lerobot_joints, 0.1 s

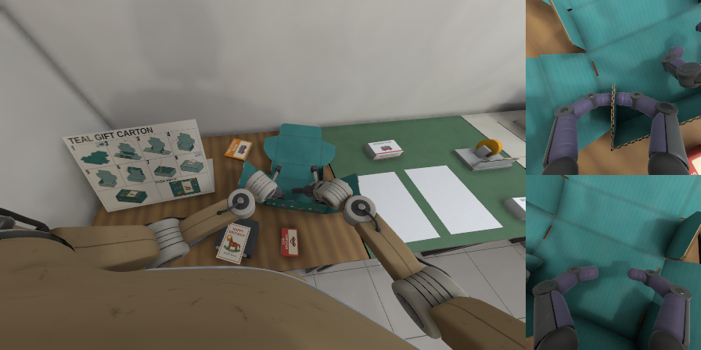R joints 23 5 -40 76 -16 -54 123, 489 -60 32, 52 27 -81, 43 -90 -2, 39, tips 0 -28 129, 0 27 130. L joints 17 0 -47 85 16 -72 107, 440 63 38, 48 -9 -87, -25 -97 -4, 0, tips 0 9 128, 0 -7 128. Torso joints 579. Base. Head 14 55. Camera 85 18 658, 56 14 -82, 24 -97 0
{"right_j1.pos": 23.4, "right_j2.pos": 5.3, "right_j3.pos": -39.7, "right_j4.pos": 75.8, "right_j5.pos": -16.2, "right_j6.pos": -53.7, "right_j7.pos": 123.1, "right_grip.pos": 31, "right_thumb_x.pos": 0.0, "right_thumb_y.pos": -28.4, "right_thumb_z.pos": 129.5, "right_index_x.pos": 0.0, "right_index_y.pos": 27.0, "right_index_z.pos": 130.2, "left_j1.pos": 17.5, "left_j2.pos": 0.5, "left_j3.pos": -47.2, "left_j4.pos": 84.6, "left_j5.pos": 16.0, "left_j6.pos": -71.9, "left_j7.pos": 107.0, "left_grip.pos": 0, "left_thumb_x.pos": 0.0, "left_thumb_y.pos": 8.5, "left_thumb_z.pos": 128.0, "left_index_x.pos": 0.0, "left_index_y.pos": -6.6, "left_index_z.pos": 128.1, "t1.pos": 579.1, "forward.pos": 0.0, "left.pos": 0.0, "turn_left.pos": 0.0, "pan.pos": 14.0, "tilt.pos": 55.0}

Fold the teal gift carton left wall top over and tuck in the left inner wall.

{"right_j1.pos": 22.6, "right_j2.pos": 8.9, "right_j3.pos": -38.6, "right_j4.pos": 86.4, "right_j5.pos": -12.5, "right_j6.pos": -58.5, "right_j7.pos": 126.3, "right_grip.pos": 31, "right_thumb_x.pos": 0.0, "right_thumb_y.pos": -28.3, "right_thumb_z.pos": 129.7, "right_index_x.pos": 0.0, "right_index_y.pos": 28.1, "right_index_z.pos": 130.6, "left_j1.pos": 17.3, "left_j2.pos": 0.2, "left_j3.pos": -47.4, "left_j4.pos": 82.5, "left_j5.pos": 16.1, "left_j6.pos": -70.7, "left_j7.pos": 107.4, "left_grip.pos": 0, "left_thumb_x.pos": 0.0, "left_thumb_y.pos": -3.9, "left_thumb_z.pos": 119.1, "left_index_x.pos": 0.0, "left_index_y.pos": 14.7, "left_index_z.pos": 114.6, "t1.pos": 578.0, "forward.pos": 0.2, "left.pos": 0.0, "turn_left.pos": 0.0, "pan.pos": 14.0, "tilt.pos": 55.0}
